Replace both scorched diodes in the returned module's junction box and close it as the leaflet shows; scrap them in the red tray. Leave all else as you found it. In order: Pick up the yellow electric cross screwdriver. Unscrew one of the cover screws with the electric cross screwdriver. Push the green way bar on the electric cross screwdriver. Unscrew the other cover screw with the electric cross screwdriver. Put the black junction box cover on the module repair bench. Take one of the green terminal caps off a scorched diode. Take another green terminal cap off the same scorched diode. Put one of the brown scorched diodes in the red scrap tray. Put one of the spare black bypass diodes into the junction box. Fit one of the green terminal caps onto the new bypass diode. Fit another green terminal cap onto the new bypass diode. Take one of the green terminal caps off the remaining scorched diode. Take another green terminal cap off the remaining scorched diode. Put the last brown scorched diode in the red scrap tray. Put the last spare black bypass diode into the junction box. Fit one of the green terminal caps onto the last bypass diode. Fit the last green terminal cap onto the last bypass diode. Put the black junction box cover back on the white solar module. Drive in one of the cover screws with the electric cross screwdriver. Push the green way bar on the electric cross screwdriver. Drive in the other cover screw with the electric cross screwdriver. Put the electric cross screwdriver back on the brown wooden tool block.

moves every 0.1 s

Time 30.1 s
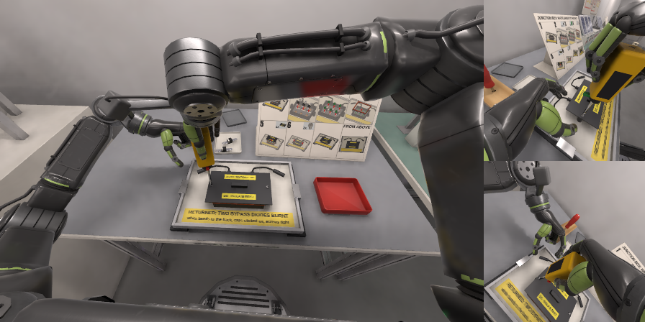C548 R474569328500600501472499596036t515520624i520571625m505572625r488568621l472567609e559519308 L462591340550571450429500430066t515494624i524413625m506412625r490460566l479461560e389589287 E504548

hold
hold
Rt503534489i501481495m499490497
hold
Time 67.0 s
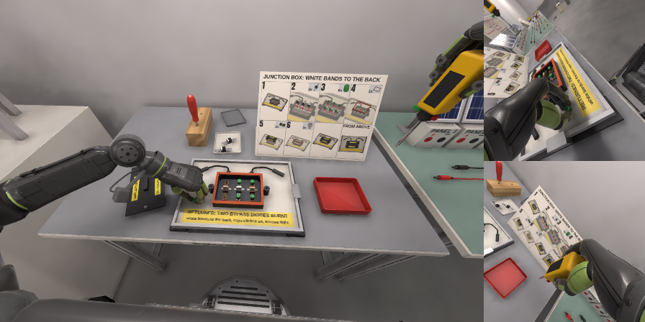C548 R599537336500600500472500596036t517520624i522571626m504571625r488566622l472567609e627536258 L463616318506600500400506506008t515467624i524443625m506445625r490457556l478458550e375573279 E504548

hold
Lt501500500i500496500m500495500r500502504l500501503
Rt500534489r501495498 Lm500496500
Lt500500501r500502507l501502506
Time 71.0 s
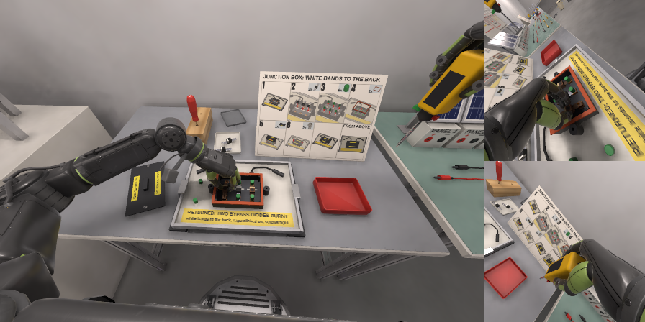C548 R599537336500600500472500596036t517520624i522571626m504571625r488566621l472567609e626536258 L485611326504600500400504505012t515466623i524440625m507439625r490458557l479459552e392578298 E504548

L499480499r499499498l500499498
L503480498
L511483497e509491511
L525485497500498500500
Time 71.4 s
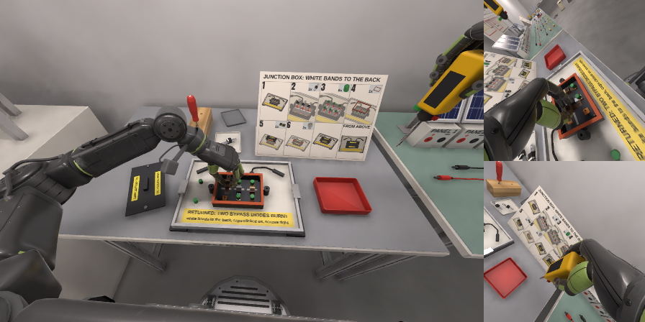C548 R599537336500600500472500596036t517520624i522571626m504571625r488566621l472567609e627536258 L489604326504600500400504504012t515466624i524440625m507439625r490458556l478458551e394574301 E504548

L542486496500496500500
L555488495500495500500
L561490494500495500500
L563493494500494499500
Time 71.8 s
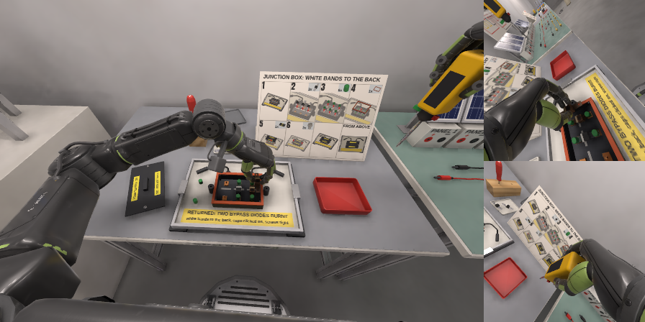C548 R599537336500600499472500596036t517520624i522571626m504571625r488566621l472567609e626536258 L512600324503600500400503497012t515466624i524440625m507439625r490458556l478458551e412573313 E504548

L564496494500494499500
L564498494501495499500
L564499494501495499500e562494510
L564503494501495499500e561493505
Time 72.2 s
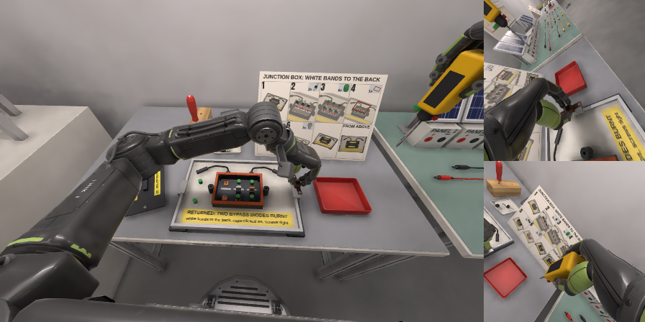C548 R599537335500600500472500596036t517520624i522571626m504571625r488566621l472567609e626536258 L540599322503600500401503489012t515466624i524440625m507439625r490458556l478458551e438571319 E504548

L563509494501495499500e561495499
L559514494500495499500e556490496
L553517494500495499500e549480495
L541516496501495499500e538477495
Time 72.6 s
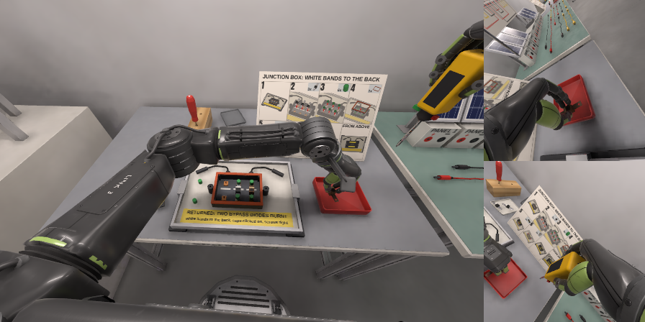C548 R599537336500600500472500596036t517520624i522571626m504571625r488566621l472567609e626536258 L565606320502600500402502482012t515466623i524440625m507439625r490458556l478458551e461566318 E504548

L527511498e528487494
L513506499501498499500e517497495
L504502499e507499498
L499500500
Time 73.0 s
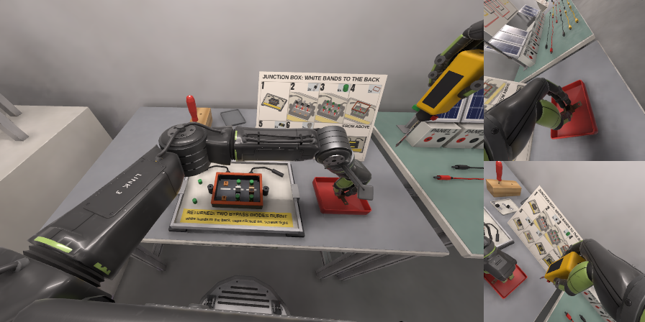C548 R599537336500600499472501596036t517520624i522571626m504571625r488566621l472567609e626535258 L570609319503600501402503480012t515466624i524440625m507439625r490458556l478458551e468562317 E504548

hold
hold
hold
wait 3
Rt501535489m499489497r500496499
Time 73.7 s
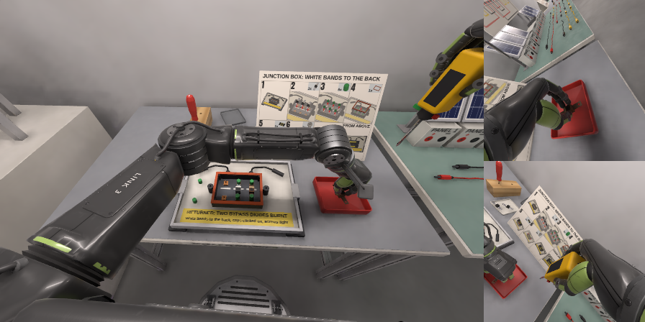C548 R599537336500600500472500596036t517520624i522571626m504571625r488566621l472567609e626535259 L570608320503600501402503480012t515466624i524440625m507439625r490458556l478458551e468562317 E504548

hold
hold
L498504501
L497509504
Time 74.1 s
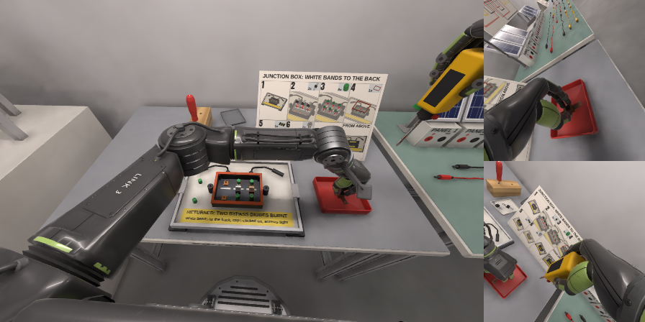C548 R599537336500600500472500596036t517520624i522571626m503571625r488567621l472567609e626535259 L570610320503600501402503480012t515466623i524440625m507439625r490458556l478458551e468562317 E504548

L497512503
L497513501
L498513499
L499512499
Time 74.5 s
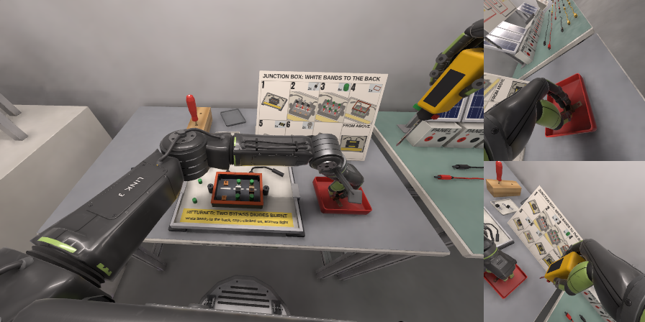C548 R599537336500600500472500596036t517520624i522571626m503571625r488567621l472567609e626535258 L570616321503600501402503480012t515466624i524440625m507439625r490458556l478458551e468566317 E504548

L499509498
L499506499
hold
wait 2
Lt500496499i500503499m500502499
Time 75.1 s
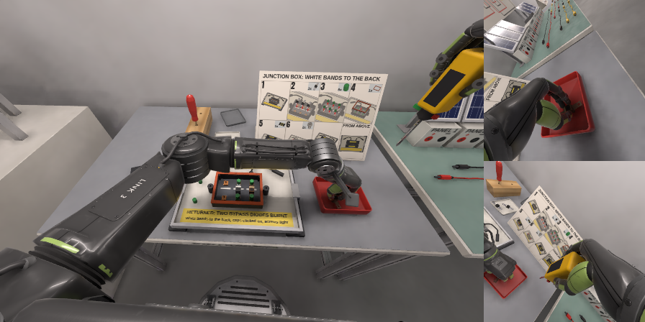C548 R599537336500600500472500596036t517520624i522571626m503571625r488567621l472567609e626535259 L570618321503600501402503480012t515466623i524440625m507439625r490458556l478458551e468567316 E504548

Lt500501500i500501500m500501500
Lt500502500i500498500m500498500
Lt500504500i500495500m500496500
Li500495500m500495500
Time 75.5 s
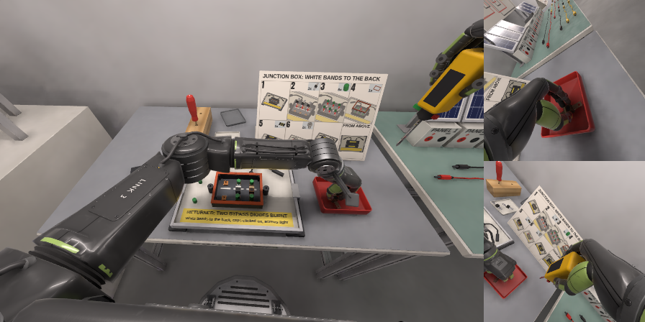C548 R599537336500600500472500596036t517520624i522571626m503571625r488567621l472567609e626535259 L570618321503600501402503480016t515469624i524438625m507438625r490458556l478458551e468567316 E504548

Li500495500m500496500r500500501l500500501
Lt500502500r500500503l500502504
Rt500535488i499481495m501489496 Lm500498500r500501503l500501503
Lt500502500r500502506l501502505
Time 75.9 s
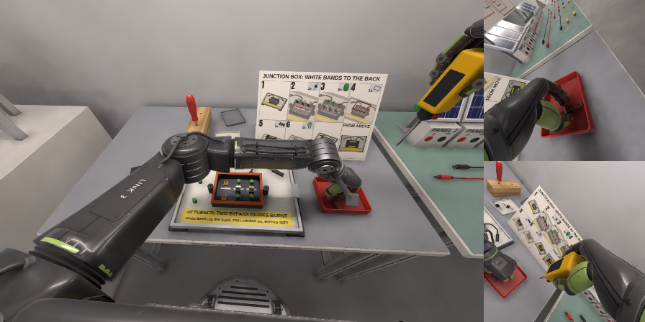C548 R599537336500600500472500596036t517521624i521571626m503571625r488567621l472567609e626535259 L570618321503600501402503480024t515472624i524433625m507433625r490458558l478460554e468567316 E504548

Lt500502501r500500504l500500503
L499496499r500500503l500500503
L499490499r500500502l500500502
L498483499r500500502
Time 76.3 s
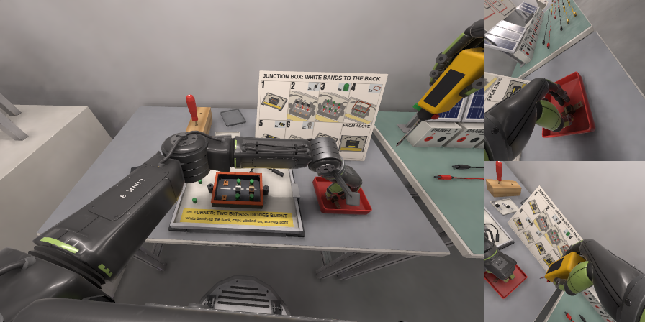C548 R599537336500600500472500596036t517521624i521571626m504572625r488567621l472567609e626535259 L570617321503600501402503480026t515474625i524433625m507433625r490459563l478460557e468567316 E504548

L497478499r500500502l501500501
L490478504500495500500r500500502l501500501
L477482512500488500500
L463486521500481500500e470489509
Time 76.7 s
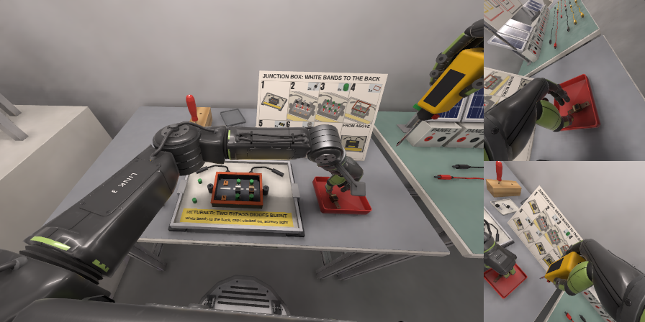C548 R599537336500600500472500596036t517521624i521571626m504572625r488567621l472567609e625535259 L565609324503600501404503472026t515474625i524433625m507432625r490459565l479460559e463562319 E504548

L452487527500475500500r500501501l500501501e462489509
L447489531500473500500e460491507
L445493531500473500500e460496504
L445495532500474500500e462496502
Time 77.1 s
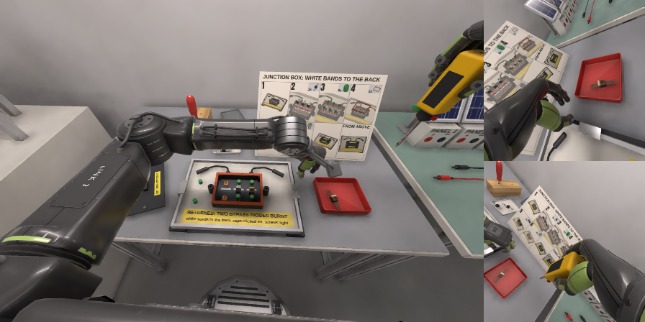C548 R599538335500600499472501596036t517521624i521571626m504572625r488567621l472567609e626536258 L544605337503600503422504438026t515474625i524433625m507432625r490460566l478461560e446560321 E504548

L445498532500475500500e464496500
L445499532499476501500
L445499532500476501500
L444500532500476500500
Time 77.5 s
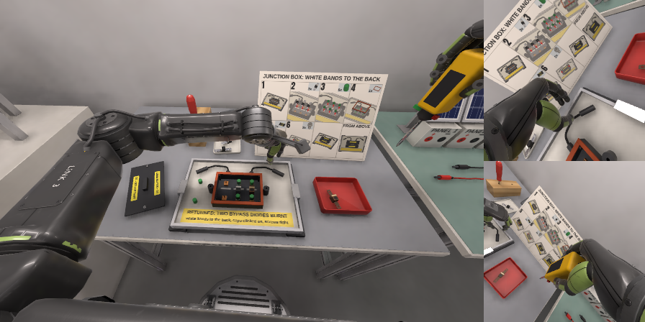C548 R599537335500600500472500596036t517521624i521571626m504572625r488567621l472567609e626535258 L521604351502600503450504414026t515474625i524433625m507432625r490460566l478461560e430558321 E504548

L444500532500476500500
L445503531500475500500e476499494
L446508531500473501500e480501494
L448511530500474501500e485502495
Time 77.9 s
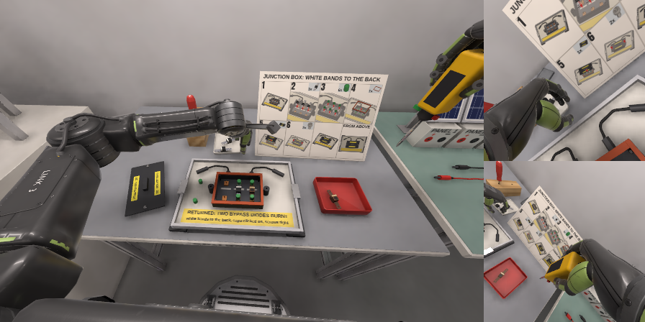C548 R599537335500600500472500596036t517521624i521571626m504572625r488567621l472567609e626536258 L498606365501600503486503401026t515474625i524433625m507432625r490460566l478461560e419559318 E504548

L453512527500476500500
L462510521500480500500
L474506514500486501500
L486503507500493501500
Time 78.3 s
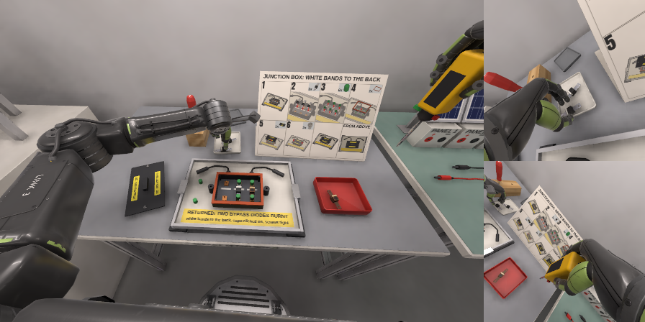C548 R599537335500600500472500596036t517521624i521571626m504572625r488567621l472567609e626536258 L482611375500600503515503401026t515474625i524433625m507432625r490460566l478461560e415561316 E504548

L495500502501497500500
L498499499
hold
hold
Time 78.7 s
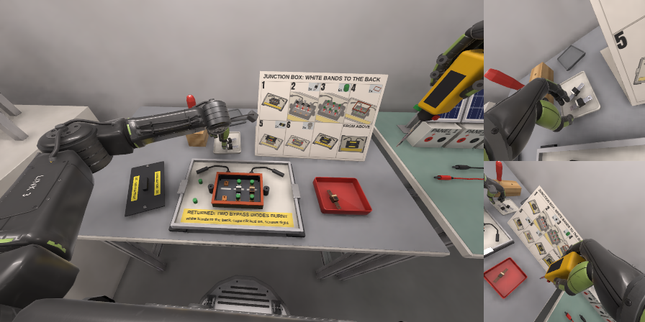C548 R599537335500600500472500596036t517521624i521571626m504572625r488567621l472567609e626536258 L480611376499600504518504402026t515474625i524433625m507432625r490460566l478461560e415561316 E504548

hold
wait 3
L506499505500501500500t500496499i500501500
L512499510500502500500t501492498i499503499m500503499r500499498l501499498
L513499510500502500500t500497500i500501500m499500500r500499500l501500500
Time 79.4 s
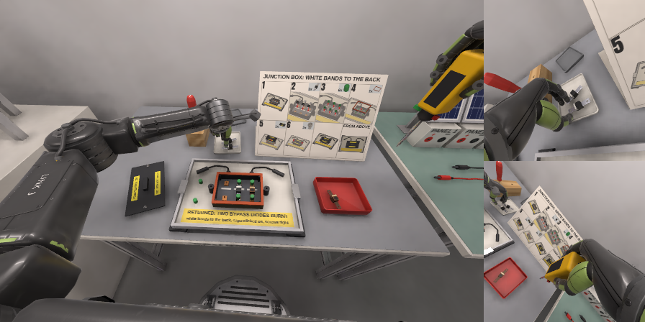C548 R599537335500600500472500596036t517521624i521571626m504572625r488567621l472567609e626536258 L483611378499600503516503401022t515471624i524434625m507433625r490460566l478461559e418561317 E504548

L509499507500502500500t500496499i500502499m500502499r500500499l501500499
L504498503t500493498i500503499m500503499r500500497l500500497
L500498500t500503501i500500501m500501501r500500501l500500501
Lt500501501i500499501m500499501r500500501l500500501
